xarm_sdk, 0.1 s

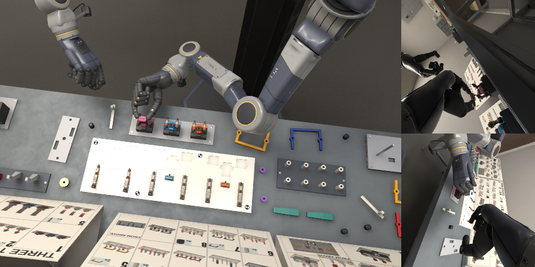R 505 -256 117, 58 9 -81, -11 99 3, 19, tips 16 23 107, 17 71 108, 6 44 74, -10 40 66, -21 39 60. L 463 -84 76, 87 50 1, -50 87 -1, 8, tips 15 -30 124, 15 -63 125, 7 -45 63, -10 -43 56, -22 -42 51. Base. Camera 705 274 1006, -30 -19 -93, -60 80 2
right.set_servo_cartesian([505.3, -256.2, 116.7, 178.2, 35.6, -174.5])
right.set_gripper_position(168)
right.move_thumb(16.4, 23.2, 106.8)
right.move_index(16.8, 70.5, 107.7)
right.move_middle(6.3, 43.9, 73.9)
right.move_ring(-9.6, 40.1, 65.6)
right.move_little(-21.0, 38.7, 59.8)
left.set_servo_cartesian([463.3, -84.0, 76.3, -61.6, 89.3, -31.9])
left.set_gripper_position(72)
left.move_thumb(15.1, -30.5, 123.7)
left.move_index(15.4, -62.6, 124.7)
left.move_middle(6.6, -44.6, 63.1)
left.move_ring(-10.0, -43.1, 55.8)
left.move_little(-21.8, -41.9, 51.1)
base.move(0.0, 0.0, 0.0)

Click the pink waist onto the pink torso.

right.set_servo_cartesian([505.2, -256.4, 116.7, 178.2, 35.6, -174.5])
right.set_gripper_position(172)
right.move_thumb(16.0, 23.6, 107.1)
right.move_index(16.6, 70.6, 107.6)
right.move_middle(6.3, 43.9, 73.2)
right.move_ring(-9.7, 40.8, 64.8)
right.move_little(-20.7, 38.8, 59.9)
left.set_servo_cartesian([463.6, -84.2, 72.2, -66.5, 89.4, -36.8])
left.set_gripper_position(0)
left.move_thumb(16.8, -45.7, 119.1)
left.move_index(17.8, -47.8, 119.9)
left.move_middle(6.6, -44.7, 63.0)
left.move_ring(-10.1, -43.4, 55.5)
left.move_little(-21.4, -41.9, 51.3)
